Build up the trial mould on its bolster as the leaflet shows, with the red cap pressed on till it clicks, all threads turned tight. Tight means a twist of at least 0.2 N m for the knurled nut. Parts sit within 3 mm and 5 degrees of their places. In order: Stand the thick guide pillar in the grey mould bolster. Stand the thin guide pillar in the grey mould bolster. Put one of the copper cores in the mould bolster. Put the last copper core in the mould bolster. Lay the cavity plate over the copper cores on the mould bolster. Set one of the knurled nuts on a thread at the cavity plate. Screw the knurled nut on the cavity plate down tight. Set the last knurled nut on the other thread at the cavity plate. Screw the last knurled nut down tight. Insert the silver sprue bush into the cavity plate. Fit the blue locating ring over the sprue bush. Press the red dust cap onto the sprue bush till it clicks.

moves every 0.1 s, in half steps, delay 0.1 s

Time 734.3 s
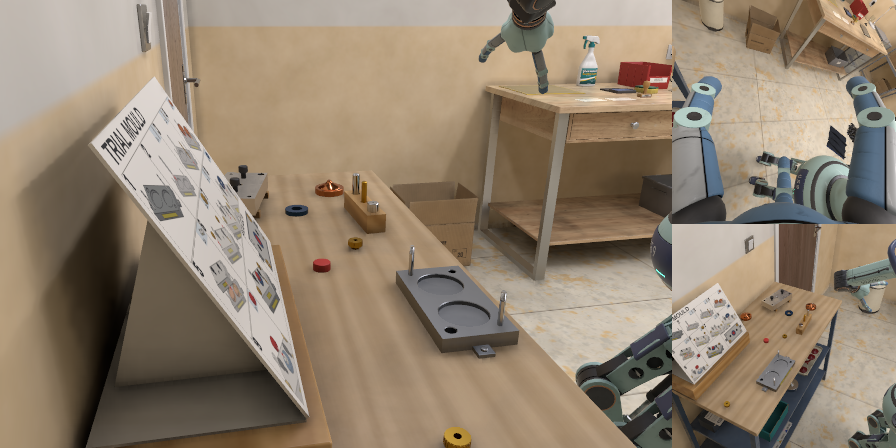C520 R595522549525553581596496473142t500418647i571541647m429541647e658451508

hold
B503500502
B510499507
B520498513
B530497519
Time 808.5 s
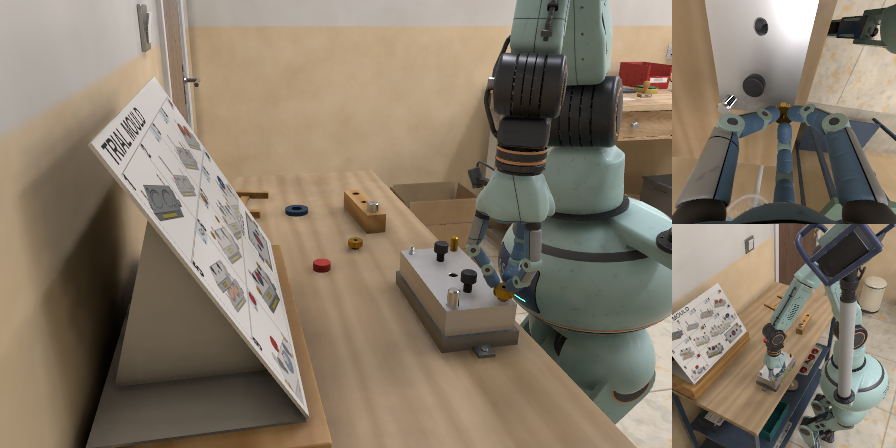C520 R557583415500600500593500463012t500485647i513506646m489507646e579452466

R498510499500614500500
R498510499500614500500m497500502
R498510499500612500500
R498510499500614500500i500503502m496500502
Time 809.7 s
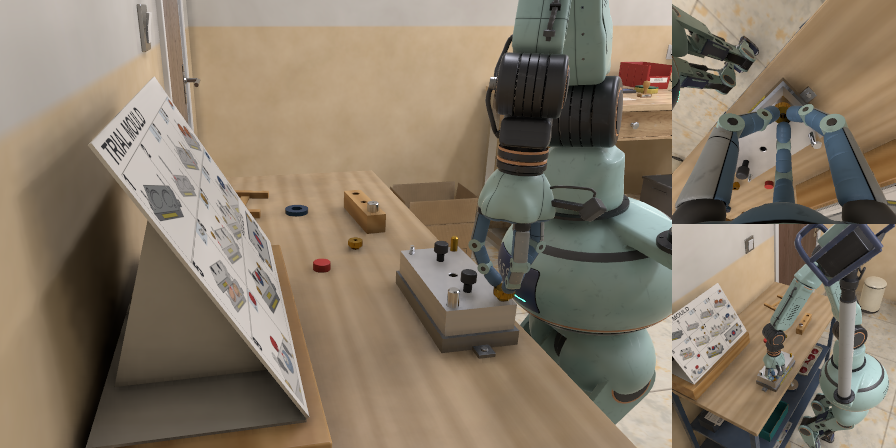C520 R557583414500600500403500474011t500485647i511506647m488506646e579453466

R500510503500614500500i502506501m495502502
R500510503500612500500m495503502
R500510503500614500500i502506501
R499510502500614500500i502506502
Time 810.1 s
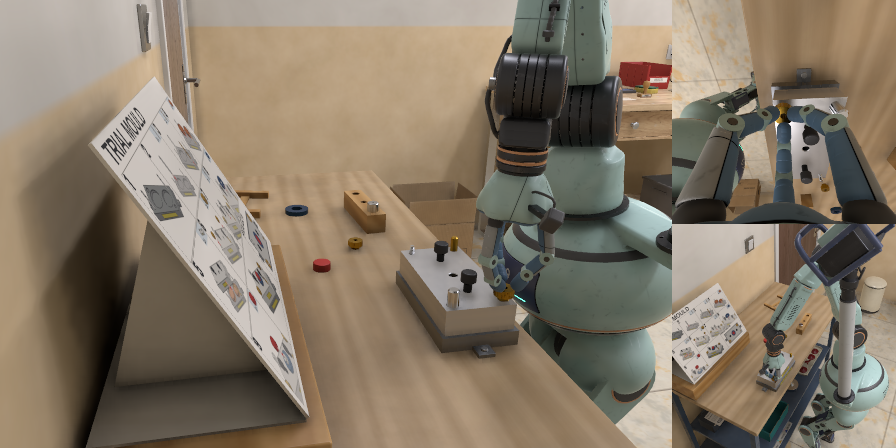C520 R557583414499600500417500555011t500485647i512507646m488507646e579453465

R499510502498612499500m494502503
R500510503498612499500
R502510501501616498500m494502503
R502510501501604498500
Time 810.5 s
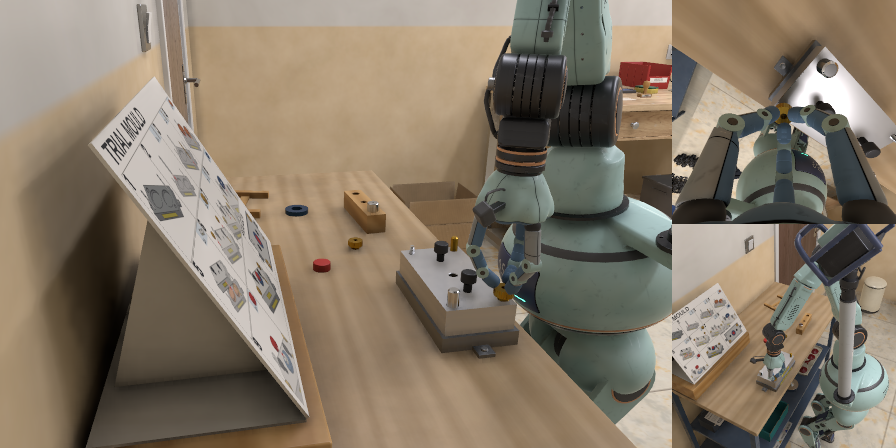C520 R557583414500600500486500599012t500485647i512507646m488507646e579453465

R502510501500564500500
R502510501500526500500
Ri503505503
hold
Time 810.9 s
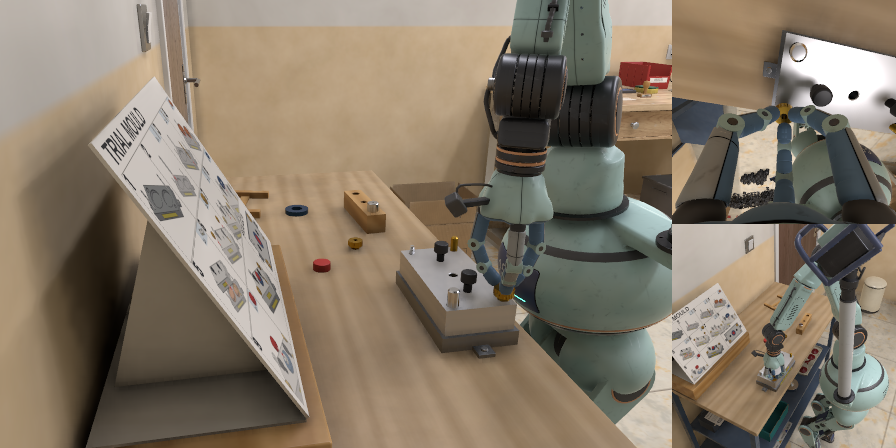C520 R557583414500600500514500599012t500485647i511508646m488507646e579453465

R502508501500500500500m493502504
R502504501500496500500i504504503
R502498501500484500500
R502498501500446500500i503502501m493502503
R500500500500408500500i499497498m497501501
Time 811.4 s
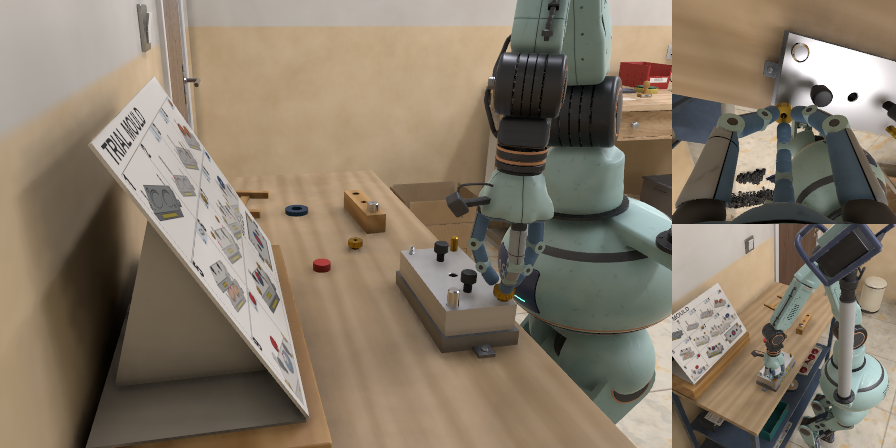C520 R557583415500600500503500600018t500485647i515511649m484508649e579452466

R500498500500388500500i498496498m503499498
R500498500500384500500m505498497
R500500500500384500500
R500500500500384500500
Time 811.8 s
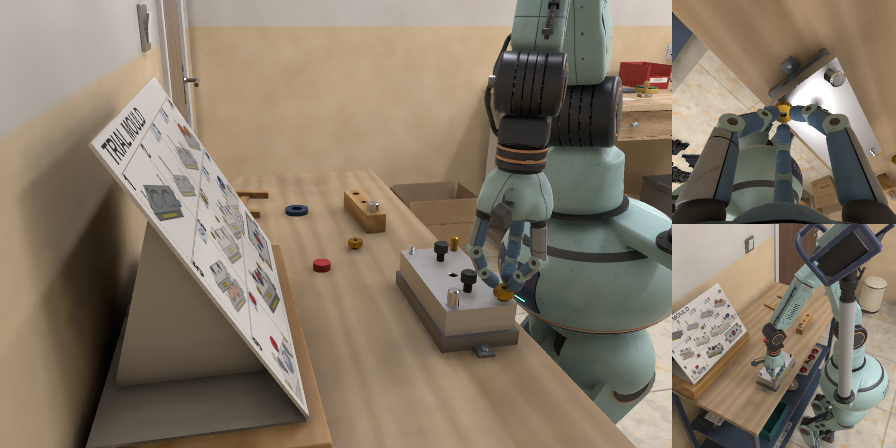C520 R557582415500600500428500569014t500485647i513508647m486507647e579452466

R500500500500386500500
R500500500500384500500m501500500
R500500500502384501500
R500500500502386501500
